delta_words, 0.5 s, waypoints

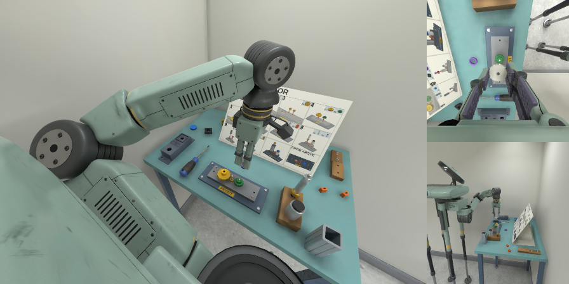R 96 317 278, 0 100 0, -54 0 -84, 33. Base. Camera 486, 0 68 73, 100 0 0

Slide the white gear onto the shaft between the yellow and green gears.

R left 26 down 74 away 10 tipaway 0 close 33 B500500500
